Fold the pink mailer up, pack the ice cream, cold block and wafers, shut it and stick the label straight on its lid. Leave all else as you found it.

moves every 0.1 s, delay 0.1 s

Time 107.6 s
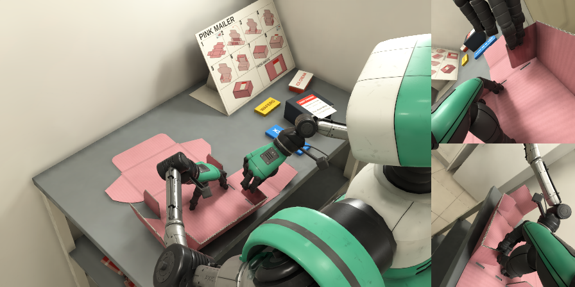C542 R529722454474596514419487442000t513541623i522551625m506554625r490543556l478542551e641682448 L496739461498600507427503431096t513514622i524394624m507394626r490460566l478461559e489681363

R505499510497517499500t509528486i498488494m499483489 Lm497499500
Rt502507498i500497499m500496498 Lt509495501
R500499503500504500500t499499500i499500500m500501500 Lt509495502
Rt499499500i499501500m500502500
Rt499499500i499501500m500502500 Lt510494502m497500501
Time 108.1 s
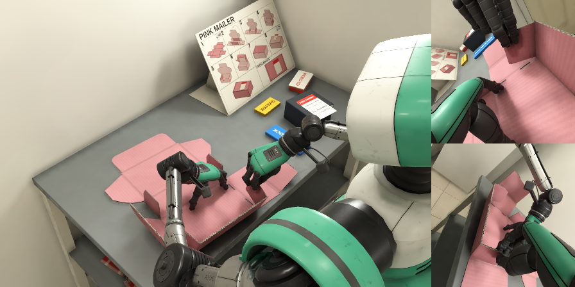C542 R530722456477596516411486456001t513538624i522553625m506556625r490543556l478542551e643681446 L496740461498600506427503432096t513515621i524394624m506394625r490460566l478461559e489681363

R500501502t500499499i500502499m500502500 Lt510494502
Rt500495499i500508499m500506500r500499502l500499501
Rt501494500i501508500m500505500r500500504l500498505
Rm500503500r500499504l500499504
Rt502498501r500497504l501498504
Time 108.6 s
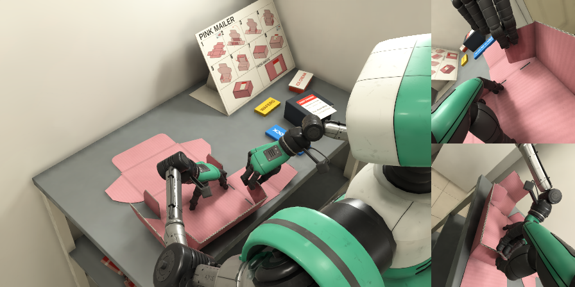C542 R530722457477596516411486456013t514533624i523561625m506561625r490542559l478540554e643681446 L496740461498600506427503432096t514514622i524394624m506393625r490460566l478461559e489681363

R500495503499500500500t501495500i501505500m500504500r500497504l501499504 Lt510494502
R503479508497498501500t501493500i500506500m500507500r500498504l501499504 Lt510495501m498500501
R509469518494495502500r500500502
R518482533490491503500i500503500r500500502 Lt510494501
R525501546487489505500l500500501 Lt512495501
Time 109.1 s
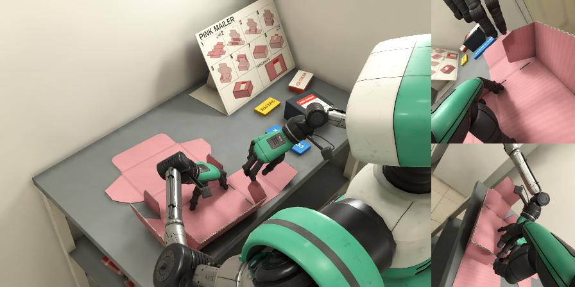C542 R534714463474596507415481451027t515526624i523567625m506568625r490540564l479539559e645677450 L496740461498600507427503432096t514514622i524394624m506393625r490460566l478461559e489681363

R528513552485488506500r500500502 Lt513495501
R528515553484487507500
R527515551484487507500 Lm498501500
R527516548486488506500 Lt511495501
R525521542489491504500 Lt509495501
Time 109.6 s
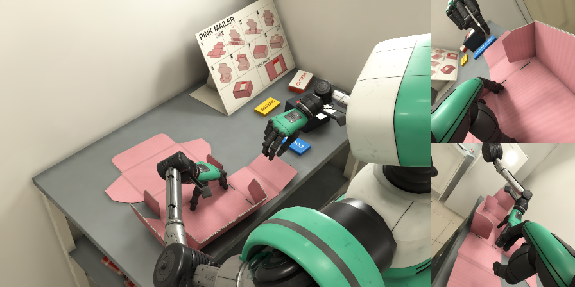C542 R548720487464590476430457443027t515525624i524568625m506568625r490540566l479539559e634678454 L496740461498600507427503432096t516514622i524394624m506393625r490460566l478461559e489681364

R522525535492493502500 Lt508495501m498501501
R514520522495496501500 Lt505494501
Lt502494502
R501503502500499498500 Lt503494502
R500501500 Lt501494502
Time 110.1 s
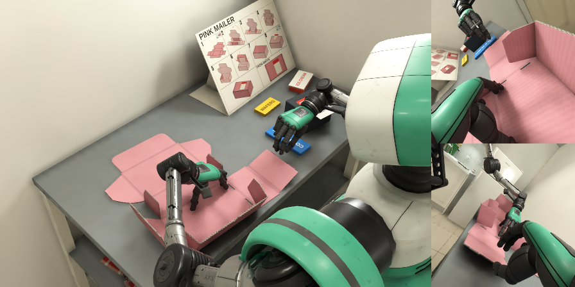C542 R554726496463587467436450442027t515525624i524568625m506568625r490540566l479539559e622676459 L497740461498600507427504431096t514514621i524394624m506394625r490460566l478461559e489681363

Lt505494502
R498507499500501500500 Lt504494502m499500502
R496519494500502500500 Lt503494502
R495527491499503500500 Lt505494502m500500502
R496526493
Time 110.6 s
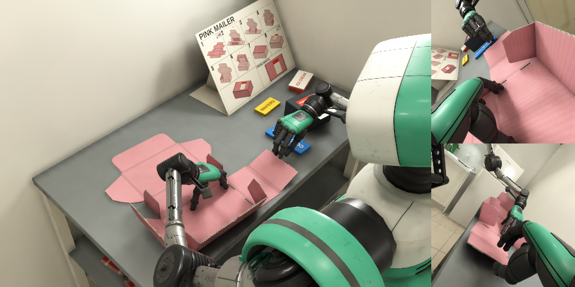C542 R553732493462587467434450443027t515525624i524568625m506568625r490540566l479539559e622679457 L496740461499600507428504431096t514514621i524394624m506394626r490460566l478461559e489682363

R495519496 Lt503494502
R491510495t501507499i500497499m500497499r500501499l500500499 Lt505495502
R488501493501500500500t500500501i500499500m500499500r500501500l500501500 Lt504495502
R490492494501500499500t500503501i500496501m500496501 Lt502494502
R493486495501500498500t500502501m500497501l500500501 Lt505495502
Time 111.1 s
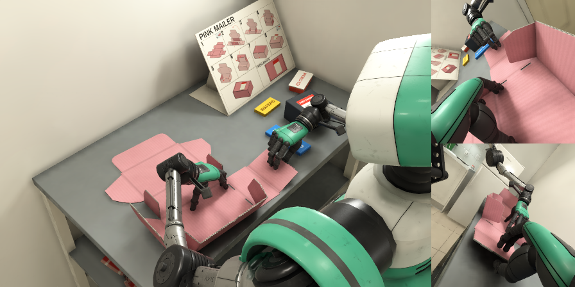C542 R549736489463587468434451444024t515527624i524566625m506567625r490541566l479539559e621681455 L496740461499600507428504431096t514514621i524394624m506394626r490460566l478461559e489682363

R494483496501500498500t500505500i500496500m500496500 Lm499500500
R493485496502500498500t500505500i500493500m500494500 Lt503495501
R493489497503500496500t500501500i500493500 Lt505495501
R493494497503500496500t500499500i500494500m500495500 Lt503494502
R496497498i500493500m500494500 Lt505494502
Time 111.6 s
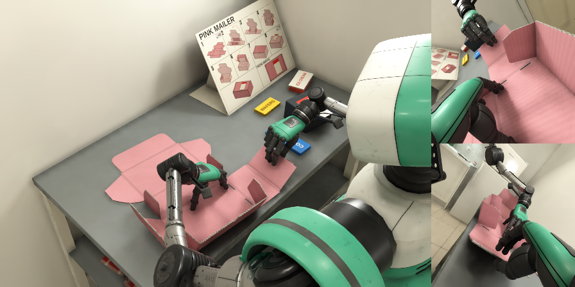C542 R547729487467590472431457442012t515531625i524557626m506559626r490541566l479539560e626681455 L496740461498600507428504431096t514514621i524394624m506394625r490460566l478461559e489682363

R495495498501500498500i500493500m500495500
R490488494503500497500m500495500 Lt504494502
R491489494503500497500t500505499i499496499m500498499 Lt502494502
R500501501500500500500t501519494i498492496m500493496r500500498l500500498 Lt504495502
R505506506499500500500t504534485i496485492m499487491r500500497l501500497 Lt504495502
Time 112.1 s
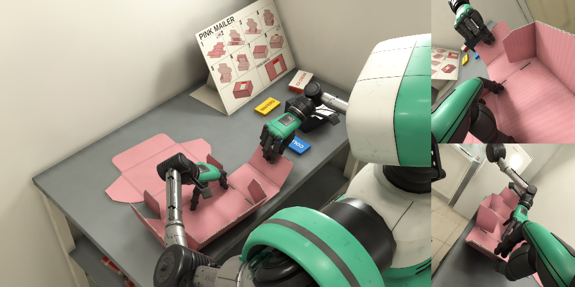C542 R545726485471592475430461440002t515533624i523549625m506552624r490541566l478539560e628680454 L496740461498600507428504431096t514514621i524394624m506393625r490460566l478461559e489682363

R500494502502500497500t506543476i494480488m498482488 Lt505495502m500500501
R491479495506500493500t506539478i495478487r500500497l501501497e509490506
R484471489510500489500i496477487m498483489r500500497 Lt502494502
R480469485512500485500l500500498 Lt505495502
R476469481514500483500r499500497l500500498 Lt504495502
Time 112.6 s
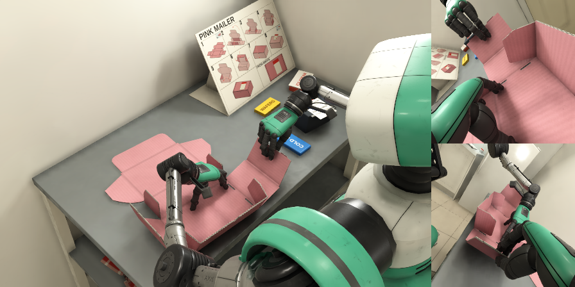C542 R540718482483598485426478437000t515537623i523549625m506550623r491541561l479540555e630676457 L496740461498600507428504431096t514514621i524394624m506393625r490460566l478461559e489681363

R472471479514500483500l500500498 Lt503494502m500500502
R469475476514500484500 Lt505495502
R466480473513500485500r500501497l500501498 Lt503494502
R463484471512500486500 Lt503495501m499500501
R462489470510500488500
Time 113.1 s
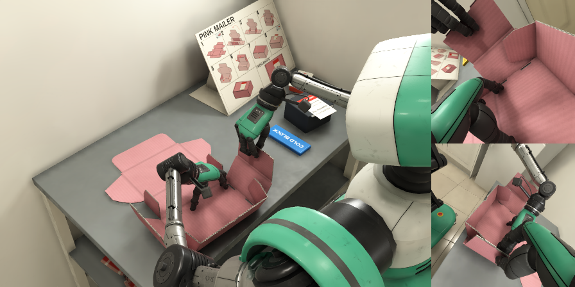C542 R526707470511599509425514436000t515538623i524549625m506550623r490541557l478541552e615672462 L496740461498600507428504431096t515514622i524394624m507393626r490460566l478461559e489681363

R462494470507500492500r500501499l500501499 Lt504495502
R467498474501500499500 Lt504495502
R476498481494500508500 Lt503495502
R485499489490500512500t502522491i496487494m499490495 Lt500494501
R492497495493500509500t500502499i500499499m500499499
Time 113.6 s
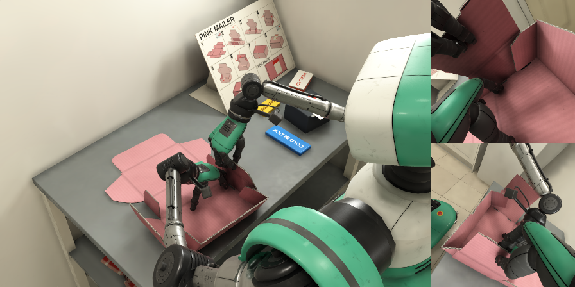C542 R513706459510599508424513436000t515538622i523550625m507551624r490542556l478542551e604674460 L496740461499600507428504431096t515514621i524394624m507394626r490460566l478461559e489682363

Rt500499500i500501500m499500499 Lt504494502
Rt500499500i501501500m499501499 Lt503494502m499500500
Rt500500499i500502500m500502499 Lt506495502m499500500
Rt500499499i500503499m500502499 Lt505495502
Rt500496500i500510500m500508500r500498502l501498502 Lt503495502
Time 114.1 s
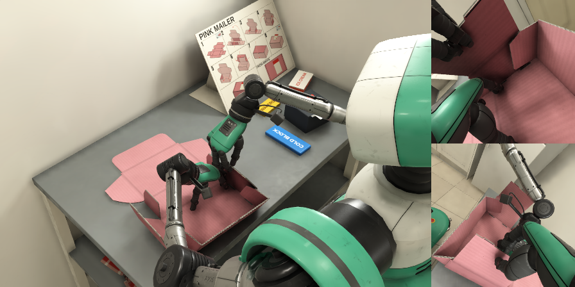C542 R512705457507600506424509436004t515534623i524552625m507553623r490542556l478542551e604675460 L496740461498600507428504431096t514514621i524394624m506393625r490460566l478461559e489681363

Rt500495501m500508501r500499504l500499503 Lt504495502
Rt500495502i500507501m500506502l500498505 Lt503494502
Rm500503502r500500506l500499503
R498494500500500499500t500495501i500504500m500504501l500500502 Lt500494502m499500502
R496479498502500497500t501495500r500500504l501500502 Lt504495502
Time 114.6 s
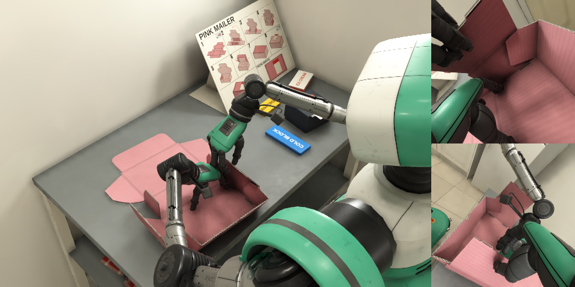C542 R512705457507600506424509436020t515527625i524562625m507562625r490540563l478539556e604674460 L496740461498600507428504431096t514514621i524394624m506393625r490460566l478461559e489681363

R493474504503500497500t501493500i500506500m500506500r500500502 L499507498t503495502
R491487518501501501500r500500502 L499496498498500500500t501494502m500500501
R489504531499501505500t500499500l500500502 L499488495t505495502
R489510535498502507500t500504500 L499484488
R490510534499502507500 L499487479t502502500m501500499
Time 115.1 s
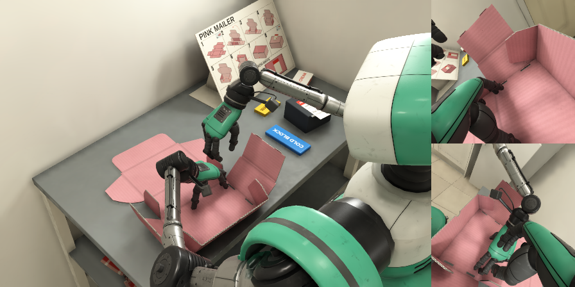C542 R507700467504600507423507437031t516522625i524568625m507568625r490540566l479539559e600671462 L496736459498600506428503431096t517508623i524394624m506393626r490460566l478461559e487682360

R490509533499502507500 L499493472500501500500t500504500
R490512532499501507500t499502500 L499498470t500504500
R490516531499501507500 L499502471
R491521529499502507500 L499508476t498501500
R493526525499502507500 L500518485499501499500
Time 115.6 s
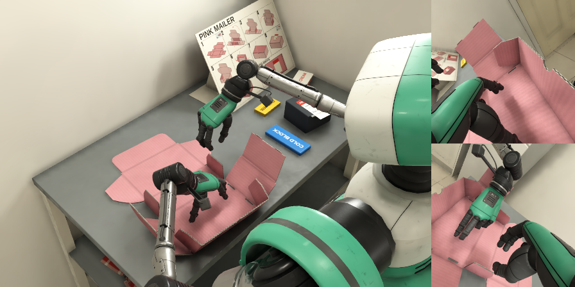C542 R501707483493600504421496439027t515526625i524568625m507568625r490540566l478539559e595670461 L496736445498600506427503432096t517512623i524394624m507393625r490460566l478461559e483685346

R496530520499502507500 L500522493
R498533517499502507500 L501518498
R498528513499502506500 L500513498
R498516507 Lt499497501
Lt500496502m500500501
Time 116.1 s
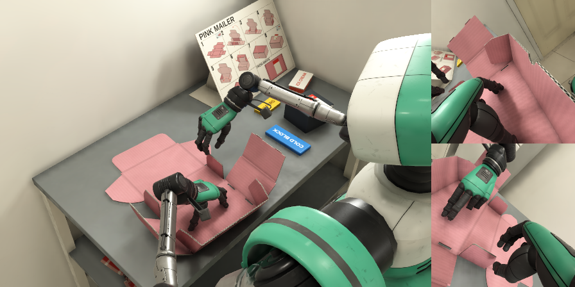C542 R500720490483598502420487442027t515526625i524568625m507568625r490540566l478539559e592673458 L496740444498600506427503432096t515515622i524394624m506394625r490460566l478461559e484686345

Lt500495502
hold
R499502501t500503500i500498500m500498500 Lt500494502
R499515502t501504499 Lt500493502
R498529502t501512497i499495499m499495498r500500498l501500498
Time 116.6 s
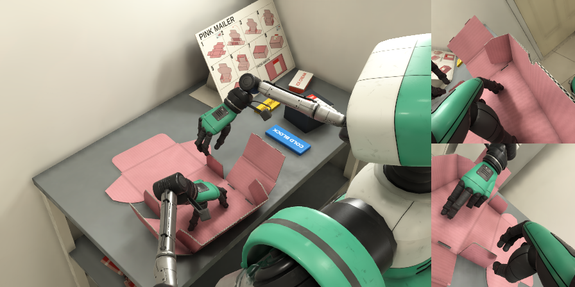C542 R499722490483598502420487441024t515528624i524566625m507566625r490540566l478539559e592673458 L496740444498600506427503432096t515515622i524394624m506393625r490460566l478461559e484686345

R499526501500500500500t500504500i500496500m500496500r499500500l501500500 Lt500492502
R499512501i500496500m500496500r500500501
Rt499499501i501497500m500497501r500500501 Lt500491503
Rt500503500i500496500m500496500l500500501
Rt500504500i500496500m500496500 Lt500490503
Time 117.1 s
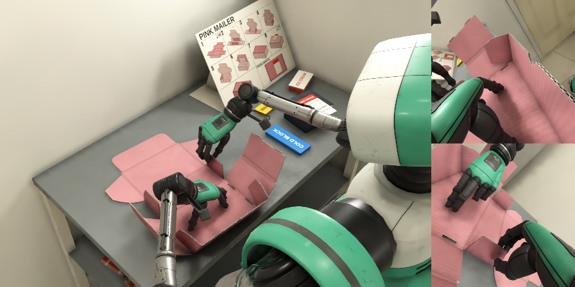C542 R499728490482598502420487441013t515533624i524561625m506561625r490540566l479539559e591674457 L496740444498600506427503432096t515515622i524394624m506393625r490460566l478461559e484686345

Rt500504500i500496500m500495500 Lt500490503m500501502
Rt500503500i500495500m500495500 Lt500490503
Rt500504500i500496500m500495500 Lt500490503
Rt500504500i500495500m500495500 Lt500490503
Rt500502500i500495500m500498500 Lt500490503
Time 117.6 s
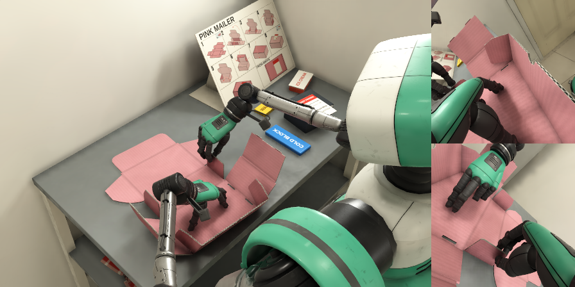C542 R499728490482598502420487441001t515538625i524554625m506554626r490540566l479539560e591674457 L496739444498600506427503432096t515513623i524394624m506393626r490460566l478461559e484686345

R499501502t501508497i499497499m499496498r500500499l500500499 Lt500489503m499502501
Rt502518493i498493497m499492495r500500497l500500497
Rt503527487i497489494m499487492
Rr500500497 Lm500503500
Rt503526488i497489495m498486493r500500497l501501498
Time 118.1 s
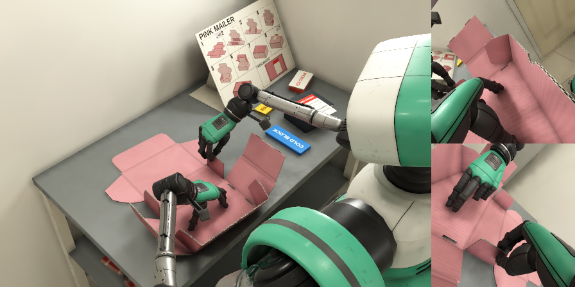C542 R499729490483598502420487441000t515540623i524552625m508553625r490540563l479539557e590674457 L496739444498600506427503432096t515514623i524394624m506393626r490460566l478461559e484686345

R499500501l501501498 Lt500488503
R499499501r500500497l501501498
R499498502r500500497l500500498
R500497501 Lt501487504m500504502
R501496499m504486492r500501497l500500498 L500513498500501499500
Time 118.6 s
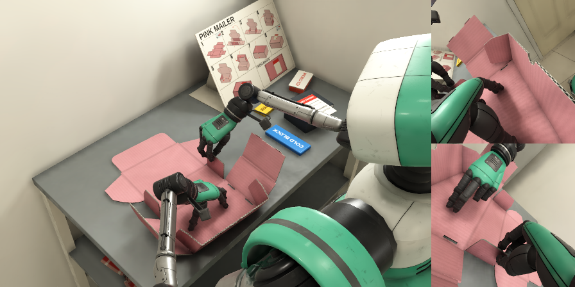C542 R500728489483598502420487441000t514540624i522552625m501553625r490540559l479540554e591675457 L496740444498600506427502432096t515514622i524394624m506393625r490460566l478461559e484686345

R504492495500500501500
R507489492501500501500 L500513498t500486504
R509488489503501500500r499501498l500501498
R510489487505501498500e527505503 Lm500505501
R512491484511501501500e536507501
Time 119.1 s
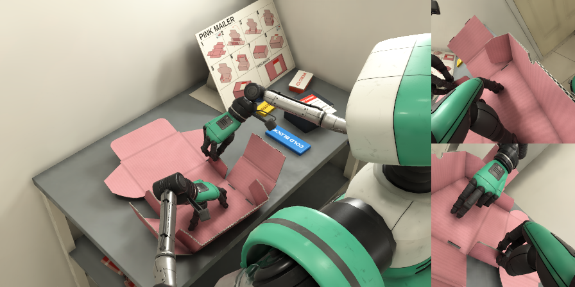C542 R504724485482598507420490441000t513539624i522551625m501553625r490542556l478541551e601678457 L496740444498600506426503432096t515513623i524394624m508392625r490460566l478461559e484686345

R514491482517502506500m504486492r500502499 Lm498505501
R514494479521502510500 Lt500486504m497506502
R513498477522502511500
R512501477519502509500
R511504478515503506500 Lm497507502
